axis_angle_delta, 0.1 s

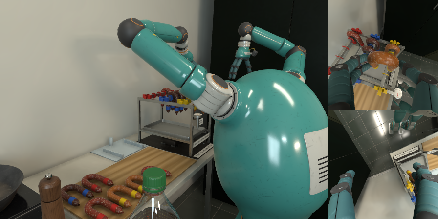R 329 -278 402, 0 0 -100, 0 100 0, 126, tips 0 -75 146, 12 74 147, -12 74 147. L 445 5 414, 40 -54 -74, -78 -62 2, 63, tips 0 42 145, 12 -40 147, -12 -37 147. Base. Camera -476 757 504, 81 -54 -23, -55 -83 1

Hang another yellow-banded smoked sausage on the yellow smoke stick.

right position: 0.0 0.0 0.0; rotation: 0.64 -0.76 0.14 0.1; index: 0.0 0.0 0.0; middle: 0.0 0.0 0.0
left position: 0.2 -4.2 -0.9; rotation: -0.24 -0.47 -0.85 9.4; gripper: 4.9; thumb: 0.0 -1.7 -0.3; index: 0.0 1.7 -0.2; middle: 0.0 0.9 -0.1
